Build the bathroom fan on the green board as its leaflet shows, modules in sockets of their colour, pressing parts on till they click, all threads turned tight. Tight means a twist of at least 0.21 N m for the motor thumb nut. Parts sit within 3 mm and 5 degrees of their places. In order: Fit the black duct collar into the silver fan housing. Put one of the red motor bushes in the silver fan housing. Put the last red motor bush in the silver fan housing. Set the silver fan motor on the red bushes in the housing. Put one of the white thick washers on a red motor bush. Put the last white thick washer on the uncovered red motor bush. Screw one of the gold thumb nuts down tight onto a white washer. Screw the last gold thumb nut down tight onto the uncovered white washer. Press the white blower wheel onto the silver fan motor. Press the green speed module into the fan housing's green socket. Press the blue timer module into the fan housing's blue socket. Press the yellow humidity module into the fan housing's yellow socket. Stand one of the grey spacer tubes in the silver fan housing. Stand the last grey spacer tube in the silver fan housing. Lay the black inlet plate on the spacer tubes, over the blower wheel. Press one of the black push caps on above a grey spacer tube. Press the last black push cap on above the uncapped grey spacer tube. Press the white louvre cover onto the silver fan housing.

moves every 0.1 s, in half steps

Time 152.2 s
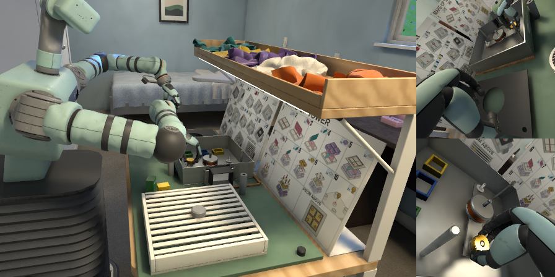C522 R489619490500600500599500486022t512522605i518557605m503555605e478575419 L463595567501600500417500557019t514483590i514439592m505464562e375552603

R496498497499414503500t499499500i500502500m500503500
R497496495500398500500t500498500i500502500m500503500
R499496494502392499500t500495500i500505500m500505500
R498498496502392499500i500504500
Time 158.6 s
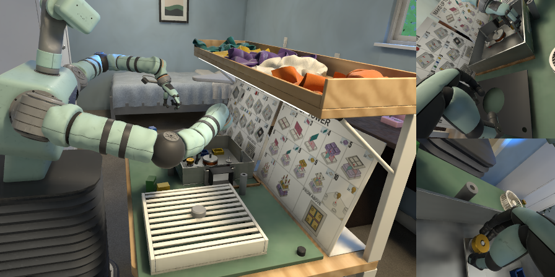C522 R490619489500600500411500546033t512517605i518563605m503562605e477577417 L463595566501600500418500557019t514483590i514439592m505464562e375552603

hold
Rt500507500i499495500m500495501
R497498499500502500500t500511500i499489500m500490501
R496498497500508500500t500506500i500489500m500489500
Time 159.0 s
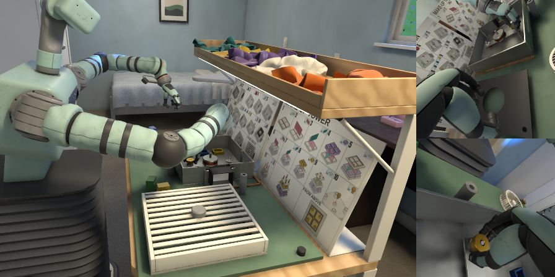C522 R489619489500600500411500547024t512522605i518559606m503558606e477577417 L463595567501600500417500556019t514483590i514439592m505464562e375552603

R498496496500516500500t500505500i500500499m500494500
R500498496500538500500t501505499i500497499m501499499
R500498496500564500500t502511497i499494498m501498498
R498498496500588500500t503515496i499490498m501496498
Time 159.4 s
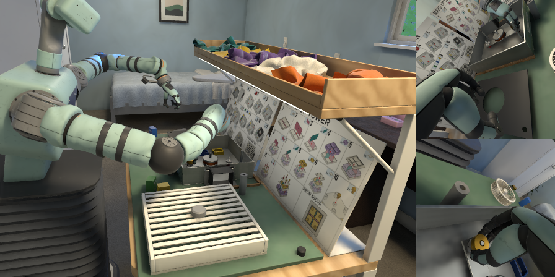C522 R489619489500600499423501564021t512523605i518557605m503555606e477579410 L464595567501600500418500557019t514483590i514439592m505464562e375552603

R498498496502604499500t503515495i499489497m500494498e487514423
R495498496502612499500
R496498497502612499500m500495498e490496446
R496498497502612499500t503514496
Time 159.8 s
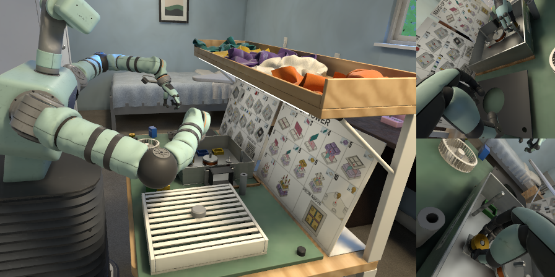C522 R489619489500600498501502600019t512524604i517557605m503555605e474579395 L463595566501600500417500556019t514483590i514439592m505464562e375552603

R496498497502612499500
R497498499502612499500
R497496499502612499500
R498496501502612499500
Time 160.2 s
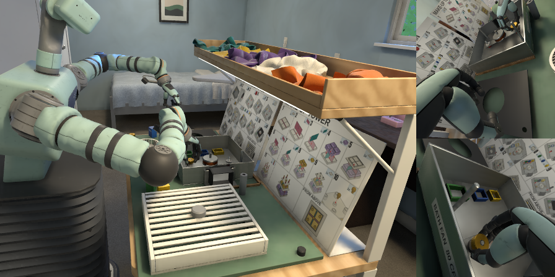C522 R489619489499600499575501566019t512524604i517557605m503555605e475578399 L463595566501600500417500557019t514483590i514439592m505464562e375552603

R498498501502612499500
R498496501499612498500
R498496501498604496500
R500496500498566496500
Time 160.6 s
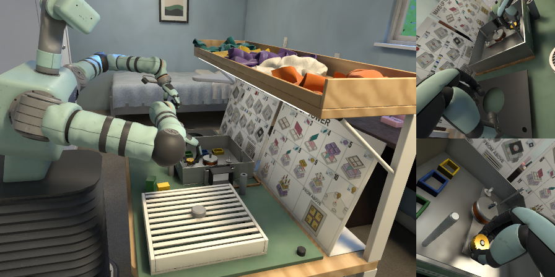C522 R489619489499600500599501490019t512524605i517557605m503555605e478573417 L463595566500600500418500557019t514483590i514439592m505464562e375552603

hold
hold
hold
R500496500500494500500t503511497i500493498m500497499
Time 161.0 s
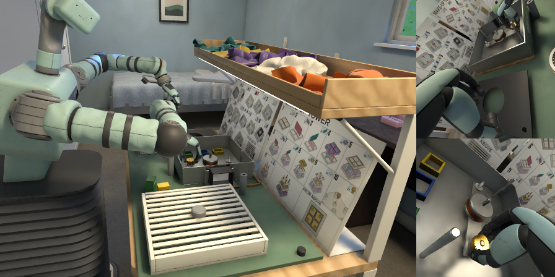C522 R489619489500600500598500480019t511523605i517556605m503554605e478571420 L463595566501600500418500557019t514483590i514439592m505464562e375552603

R500496500500482500500t501504500i500498500m500499500
R499496498500448500500t500499500i500501500m500501500
R498498496500414500500t500499500i500501500m500502500
R498498496500398500500t500499500i500502500m500502500
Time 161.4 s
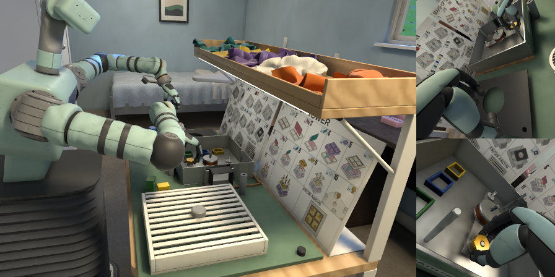C522 R489619489499600499599501517023t512521605i517558605m503556605e477578411 L464595567501600500418500557019t514483590i514439592m505464562e375552603

R498498496502394499500t500498500i500502500m500502500
R498496496502392499500t500494500i500505500m500506500
R500496496502392499500t500494499i500504500
R500496496503392501500t501496500i500502500
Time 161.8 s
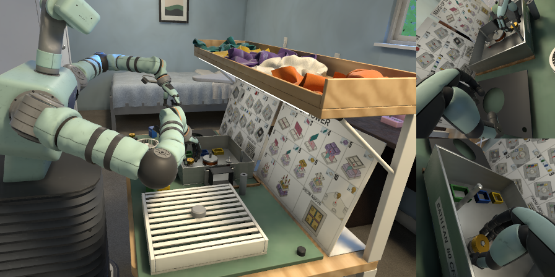C522 R489619489500600498556501583033t512517605i517562606m503561606e474580396 L463595566501600500417500556019t514483590i514439592m505464562e375552603

R503498496501392502500t501499500
R504496498501394502500
R502496499504396503500e504512538
R499496498504394503500
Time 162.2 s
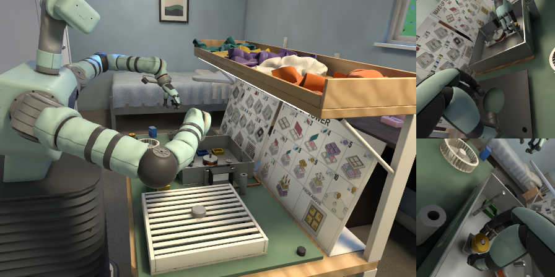C522 R489619489500600499480501598035t512516605i517563606m503563606e474579398 L464595566501600500417500557019t514483590i514439592m505464562e375552603

R499496498501392502500
R500496500500394500500
R498496501500402500500
R497496499498438501500
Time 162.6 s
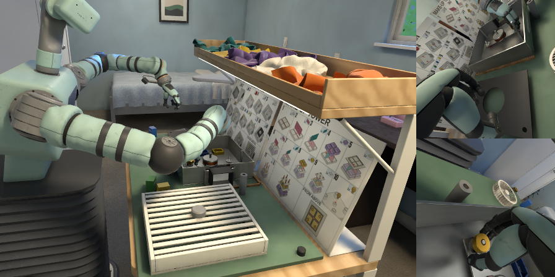C522 R490619489500600501416500555035t512516605i517563606m503563606e477578414 L464595566500600500418500557019t514483590i514439592m505464562e375552603

R499496498498478501500
R498496496
hold
hold
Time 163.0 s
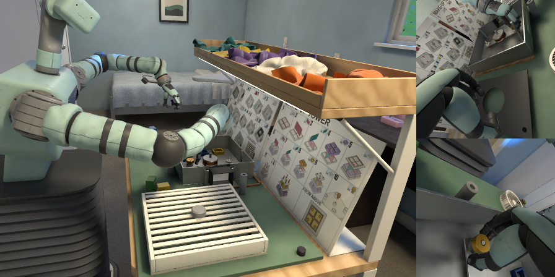C522 R490619489500600500411500546035t512516605i517563606m503563606e477577417 L463595566501600500418500557019t514483590i514439592m505464562e375551603

hold
Rt500507500i500494500m501494500
R496496497500502500500t500512500i500488500m501488500
R496496497500506500500t500505499i500497499m500498499
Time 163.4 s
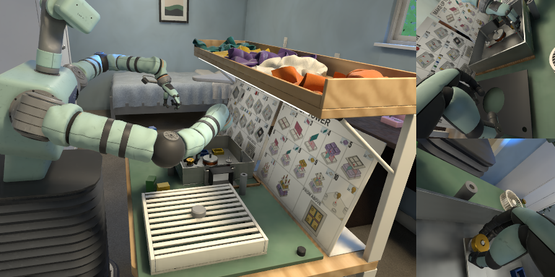C522 R489619489500600500412500547025t512521605i517559606m504558606e477577417 L463595567501600500417500556019t514483590i514439592m505464562e375552603

R498496496502516499500t501506498i500496498m500500499
R500498496500540500500t501510496i500494497m500499498
R498498496500564500500t501511497i500493498
R498498496500586500500t502511497i500491498m500496499
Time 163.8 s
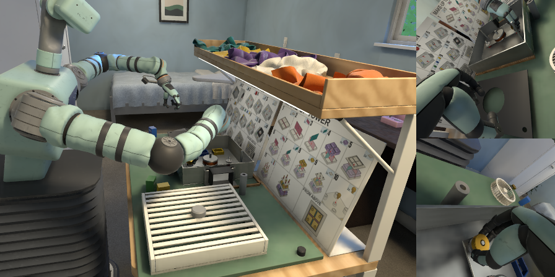C522 R489619489500600499429500570021t512524604i518558605m504557605e476579410 L464595567501600500418500557019t514483590i514439592m505464562e375552603

R498496496502604499500
R496496497501610497500i499491498
R496498497502610499500e492492450
R497498499503612501500
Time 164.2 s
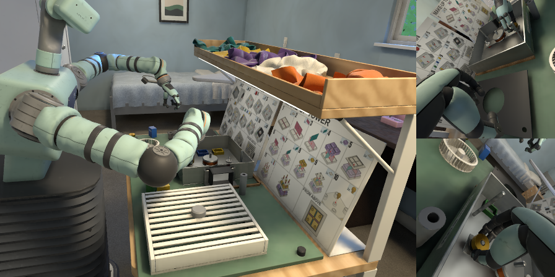C522 R489619489500600499501501600020t512524604i518558605m503556605e474578395 L463595566501600500417500556019t514483590i514439592m505464562e375552603

R497498499503612501500
R497496499502612499500
R498496501501612497500
R498498501501612497500
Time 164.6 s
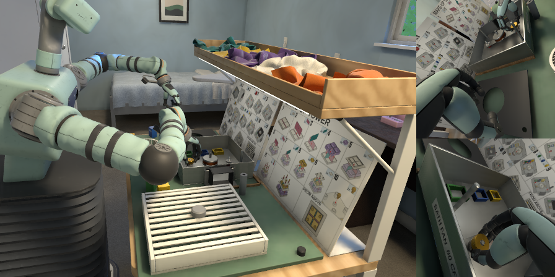C522 R489619489499600500575501566020t512524604i518557605m503556605e475577399 L463595566501600500417500556019t514483590i514439592m505464562e375552603

R498496501499612498500
R500496500499612498500
R500496500499604498500
R500496500498564496500
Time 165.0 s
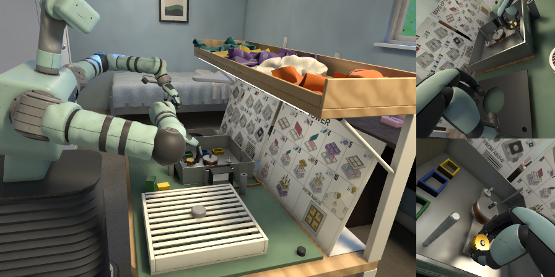C522 R489619489499600501599501490020t512524604i518557605m503556605e478573417 L463595567501600500418500557019t514483590i514439592m505464562e375552603

R500496500498524496500
R501496497t505511497
hold
R499496498498498501500t504509498i499494499
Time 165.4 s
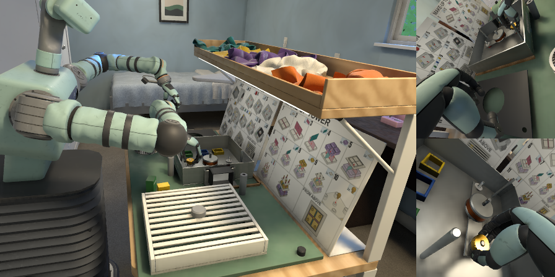C522 R489619489500600500598500479020t512523604i518557605m503556604e478570420 L463595566501600500418500557019t514483590i514439592m505464562e375552603

R499496498498494501500t500503500i500498500m500499500
R499496498500482500500t499500500i500501500m500501500
R499498498500448500500t499499500m500502500
R498498496500414500500t499499500i500502500m500503500
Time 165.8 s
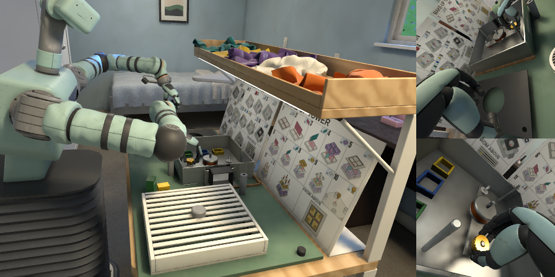C522 R489619490499600500600501499024t511522604i518558605m503557605e478574416 L464595567501600500418500557019t514483590i514439592m505464562e375552603

R497498495500398500500t499498500i500502500m500503500
R500496496502394499500t499497500i500503500m500503500
R500496496502392499500t500497500
R498498496502392499500t501497500m500502500
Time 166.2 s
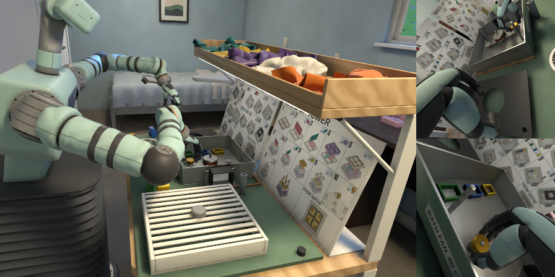C522 R489619489500600499578501562028t511519604i518561605m503560605e475579399 L463595566501600500418500557019t514483590i514439592m505464562e375552603

R501498497503394501500i500501500
R501496497501394502500t501498500
R501496497501394502500t501499500
R502496499502394504500
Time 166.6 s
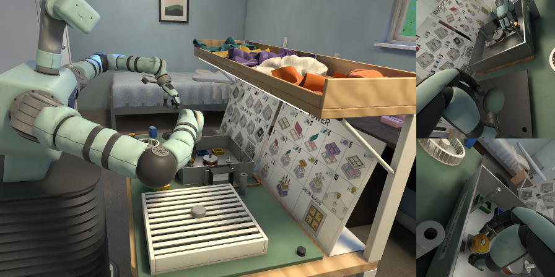C522 R489619489501600498499502600032t512517604i518562605m503562605e474578395 L464595566501600500417500556019t514483590i514439592m505464562e375552603

R500496500502394504500
R497496499501394502500
R497496499501392502500m500501500
R498494501499400503500
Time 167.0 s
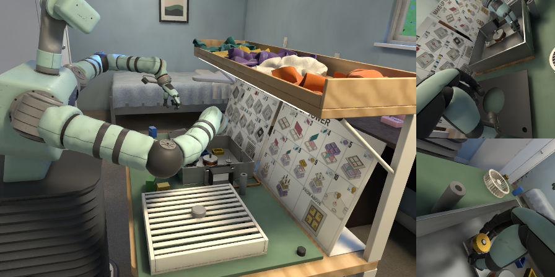C522 R490619489500600500427500569033t512517604i518562605m503562605e477578409 L464595566501600500417500557019t514483590i514439592m505464562e375552603

R498494501498438501500
R497496499500478500500
R498496496500496500500
hold
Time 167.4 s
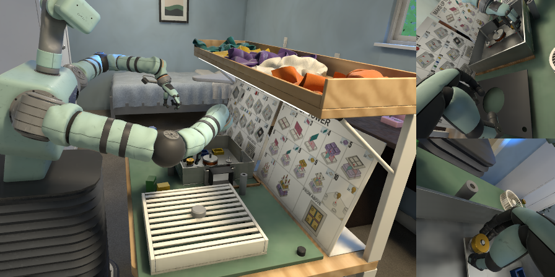C522 R490619489500600500411500546033t512517604i518562605m503563605e477576417 L463595567501600500418500557019t514483590i514439592m505464562e375552603

Rt500502500i500498500m500498500
R496496497t500508500i500492500m500492500
R496496497499502498500t500511500i500489500m500489500
R498496496500508500500t500502500i500499500m501500500
